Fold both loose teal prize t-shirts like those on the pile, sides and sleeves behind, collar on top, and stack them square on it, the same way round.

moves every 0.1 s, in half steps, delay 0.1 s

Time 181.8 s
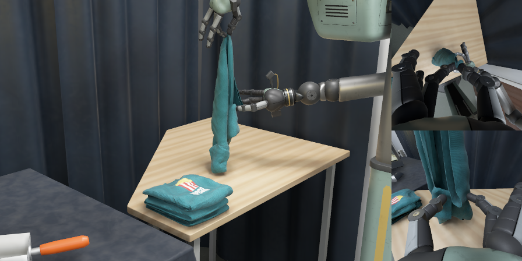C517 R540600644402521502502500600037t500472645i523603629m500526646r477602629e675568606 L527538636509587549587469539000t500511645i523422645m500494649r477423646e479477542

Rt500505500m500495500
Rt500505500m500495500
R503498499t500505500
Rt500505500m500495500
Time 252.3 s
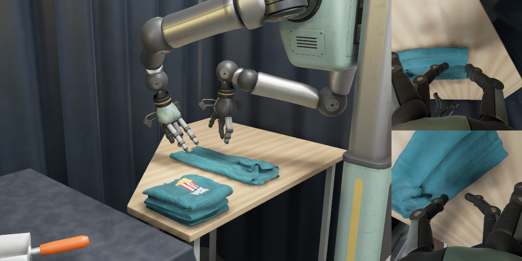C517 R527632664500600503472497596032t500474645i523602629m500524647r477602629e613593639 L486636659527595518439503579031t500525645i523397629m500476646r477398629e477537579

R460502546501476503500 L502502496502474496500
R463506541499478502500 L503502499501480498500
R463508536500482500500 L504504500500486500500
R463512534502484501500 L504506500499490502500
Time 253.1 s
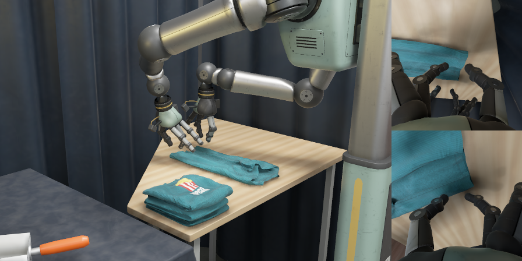C517 R511637680498600503448497585032t500474645i523602629m500524647r477602629e596588645 L486638659523594524423503563031t500525645i523397629m500476646r477398629e477541573

R482508516500492500500 L504504500499496502500
R490504509
L503500499500498500500
R502498501
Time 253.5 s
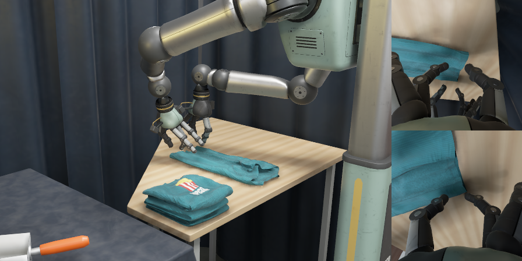C517 R508639682499600503445497583032t500474645i523602629m500524647r477602629e593586646 L487639659522595524421503561031t500525645i523397629m500476646r477398629e477542573

hold
hold
hold
R503506497 L503506499
R504514495 L504514500
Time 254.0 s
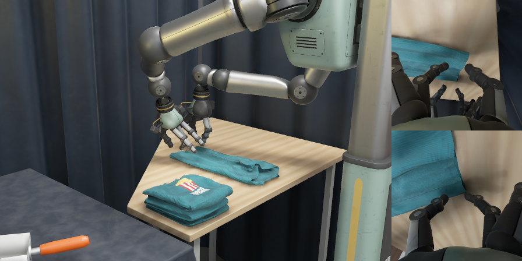C517 R508639682498600503445497583032t500474645i523602629m500524647r477602629e593586646 L487639659522594524421503561031t500525645i523397629m500476646r477398629e477542573

R506522496 L504520500503500499500
R507526494 L504524500
R505528493 L506528496503500499500
R505526493 L507526499503500499500
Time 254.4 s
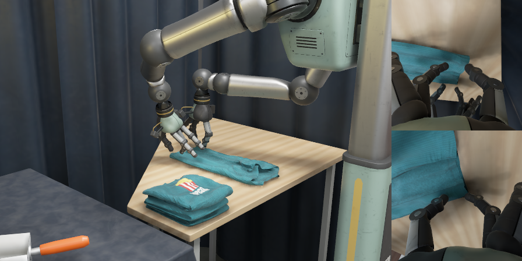C517 R509644681499600503445497583032t500474645i523602629m500524647r477602629e594587646 L487644659523594525421503561031t500525645i523397629m500476646r477398629e478545574

R506522496 L505522498503500499500
R506516496 L504518500
R503508497 L503510499
hold
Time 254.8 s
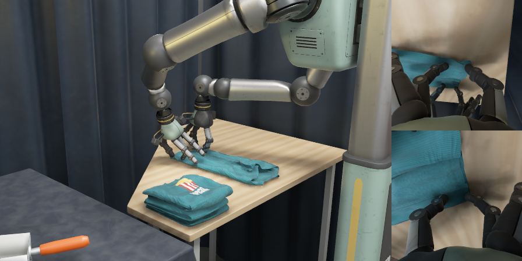C517 R509648680498600503445497583031t500475644i523602629m500524646r477602629e595587645 L488649659524593527421503561031t500525644i523397629m500477646r477398629e480547574

Rt500499501
Lt500501501m500499501
Rt500500501m500499500 Lt500500501m500500501
Rt500503501m500495500 L503504497t500496501m500504501
R503504497t500504500 L506506496
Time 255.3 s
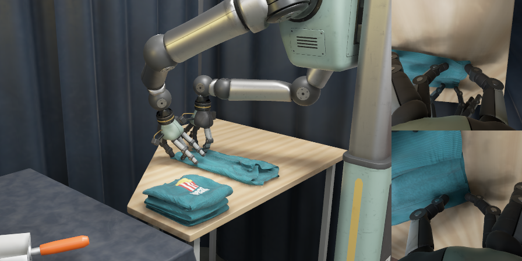C517 R509648680498600503445497583030t500476644i523602629m500523646r477602629e594587645 L488648659524593527421503561030t500525645i523397629m500477646r477398629e480547574

R504504495 L507506494t500495500m500505500
R506506496t500504500m500495500 Lt500494500m500505500
Rt500504500 L505506493t500494500m500505500
R505504498m500495500 L507506494t500494500m500505500
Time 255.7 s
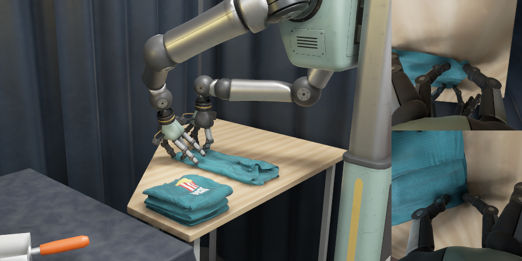C517 R510648680498600503445497583021t500480644i523602629m500518646r477602629e595587645 L489648659524593527421502561021t500520645i523397629m500482646r477398629e479547573

R506504496t500503501m500495500 L507506494t500494499m500505500
R504504495t500503501 L507506494t500494499m500505500
R504504495t500503501m500495500 L505506493t500494500
R506506496t500504500m500495500 L504506495m500504500
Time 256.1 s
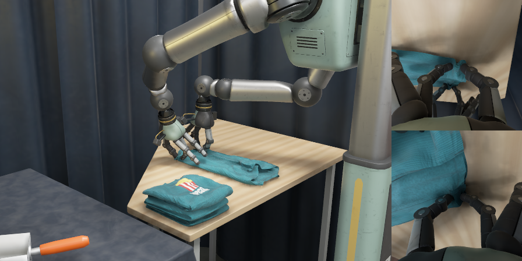C517 R510648679498600503445497583013t500483645i523602629m500514647r477602629e596588645 L489648658524593527421503561011t500515645i523397629m500486646r477398629e479547572

Rt500504500m500495500 Lt500495500m500504500
Rt500504500m500495500 L503506497498502499500t500495500
R503506499503500503500t500504500m500494500 L503506497497502497500t500494499m500502500
R503506499507500505500t500504500 L502506496496502494500t500494500m500499500
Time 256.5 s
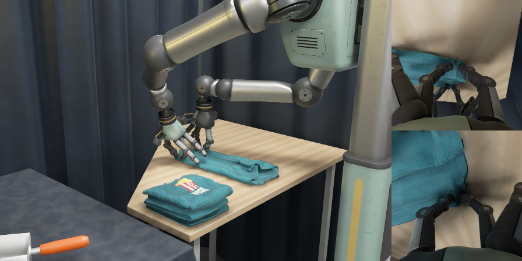C517 R510648679497600504445495583007t500486645i523602629m500511647r477602629e597588645 L489648658525593526421504562007t500512645i523397629m500487647r477398629e479547573

R505506498508500506500t500499500m500493499 L502506496494504493500t500494500
R504506500507500505500t500505498m500490496 L502506496492504492500t500494500
R503506499506500502500t500516493i500495504m500475486r500496504 Lt500494499
R503506499506500502500t500525487i500494505m500464475r500494505 L506506496495502496500t500493499
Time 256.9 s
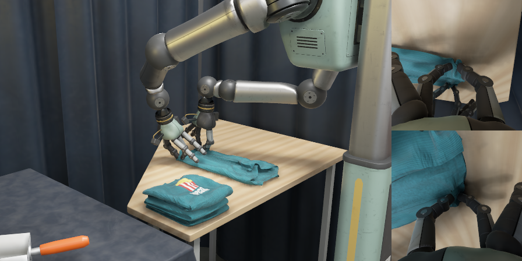C517 R511648678494599508445490583003t500487644i523602629m500508647r477602629e600589645 L489648658530593523423509563005t500508646i523397629m500485647r477398629e481546577

Rt500526485i500494505m500462472 L506506496495502496500t500490495i500503502m500517494r500502502
Ri500494505r500494505 Lt500481489i500506505m500531484r500506505
Ri500494505r500494505 Lt500474483i500506505m500541474
Rt500525486i500493505r500493505 Li500506505r500506505
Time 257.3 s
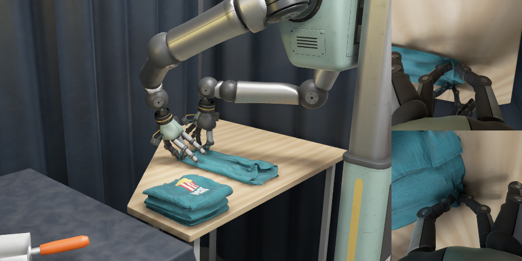C517 R511648678493599510445488582000t500489644i523594636m500507646r477595635e601589646 L489649658532592521424512564001t500504645i523402633m500486646r477402633e482546579

Ri500493504 Lt500475483i500506505r500506505
Ri500494504 Li500507505r500507505
R507496499i500493504r500495503 L505496493i500507504r500507505
R511486496i500493504r500494503 L509484489i500507504r500507504
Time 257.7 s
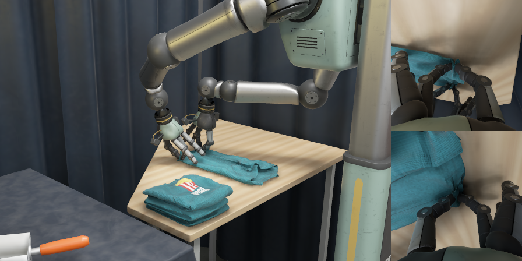C517 R511648678493599510445488582000t500489644i523587641m500507646r477589640e601590645 L490648658532592521424512564000t500504644i523410638m500486646r477409638e481546579

R512474492i500496502r500494503 L512472488t500476484i500507504m500539476r500507504
R514468489i500497502r500495502 L514466489t500481489i500507504m500531483r500507504
R514468489i500497501r500495502 L512466488t500487493i500507504m500523490r500507504
R513472490r500495502 L511472490t500489494i500507503m500520491r500506503
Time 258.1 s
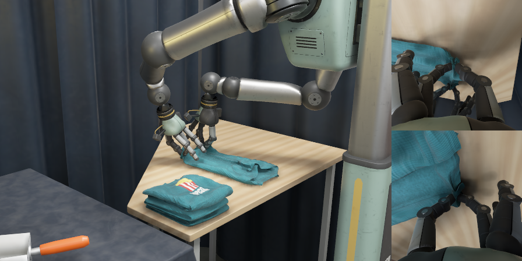C517 R513642676493599510445487582000t500489644i523582644m500507646r477581643e604591645 L492642655532593521424512564001t500504644i523417643m500486646r477417643e478544573

R507482494i500499500 L509482495i500506503
Ri500498501 Lt500488494
Lr500502501
R502498501 L503498499
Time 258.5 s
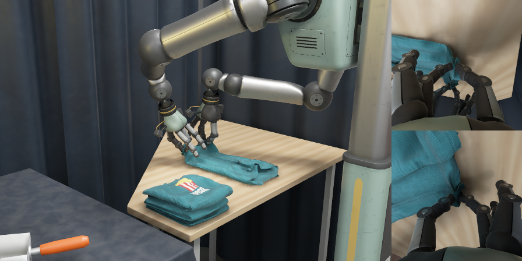C517 R514640676493599510445488582000t500489644i523579645m500507646r477578645e605591644 L493640655532593521424512564001t500505645i523423646m500486646r477421645e477543572

hold
Li500499500
hold
R503498499
R507494494 L507494494
R513486490 L514486489i500500499
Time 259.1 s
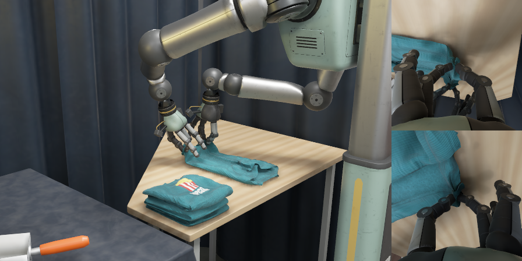C517 R514640676493599510445488582000t500489644i523578645m500507646r477578645e605591644 L493640654532592521424512564001t500505645i523422646m500486646r477422645e477543571

R517480486 L519480482
R523478482 L523478477
R527480479 L526478474
R530480476 L530478472
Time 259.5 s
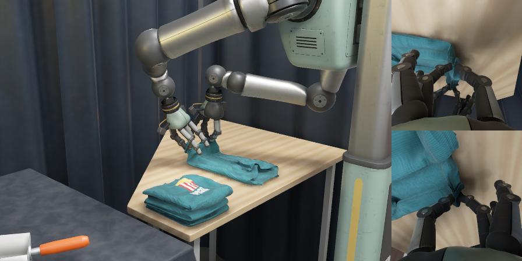C517 R518636672493599511445487582000t500489644i523578645m500507646r477578645e609592643 L497636650532593521424512564001t500505645i523422645m500486646r477422646e474543565

R535482469 L535482469
R539482465 L539484465
R543486462 L543486462
R544490460 L545488461
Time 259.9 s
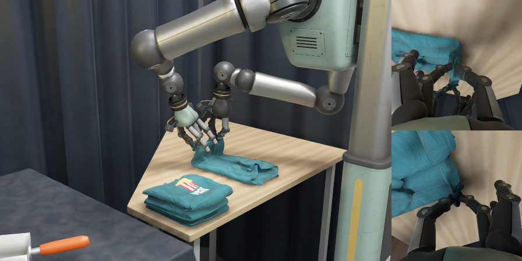C517 R526632665493599511445487582000t500489644i523578645m500507646r477578645e618594641 L504632643532593521424512564001t500505645i523422645m500486646r477422646e472543557

R545494463 L545494461
R543496462 L543498462
R545500463498500499500 L543500462
R543500462 L543498462
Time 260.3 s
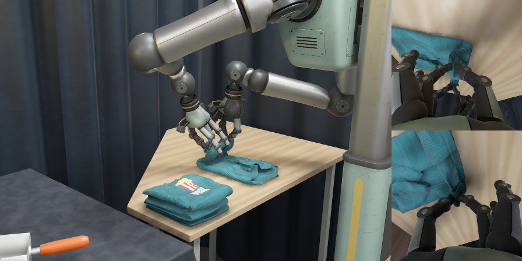C517 R535631656493599511445487582000t500489644i523578645m500507646r477578645e627595640 L514631634532593521424512564001t500505645i523422645m500486646r477422646e472545550

R544500460e542502490 L544498460
R543500462 L545500463
R543504462 L543504462
R543508462 L543508462e503506482
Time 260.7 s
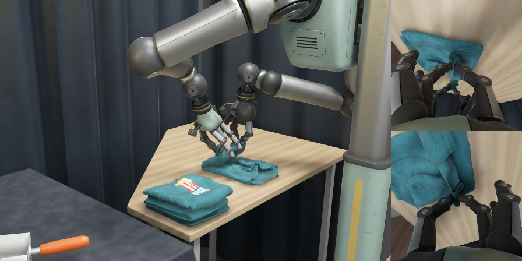C517 R544631648493599510445488582000t500489644i523578645m500507646r477578645e637595639 L523631626532592521424512563001t500505645i523422645m500486646r477422646e473547544

R543512462 L543514462
R542516464 L541516466
R536518468 L538518467
R535520469 L533518469
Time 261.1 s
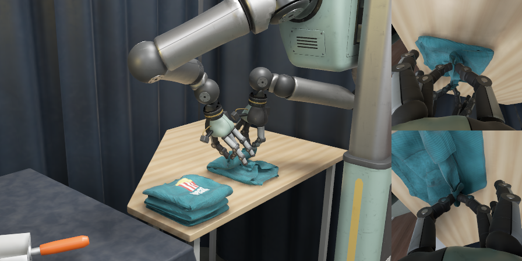C517 R553634639493599510445488582000t500489644i523578645m500507646r477578645e646593641 L532635618532592521424512564001t500505645i523422645m500486646r477422646e474549539

R529518473 L529518473
R525518478 L526518476
R521518483 L521518483
R517514486 L517514486
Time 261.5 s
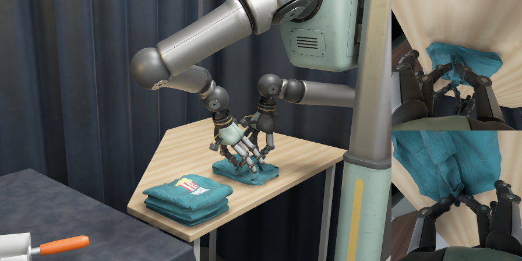C517 R559639634493599510445488582000t500489644i523578645m500507646r477578645e651592644 L538639612532592521424512563001t500505645i523422645m500486646r477422646e476552536

R510508491 L510508491
hold
R503500499
hold
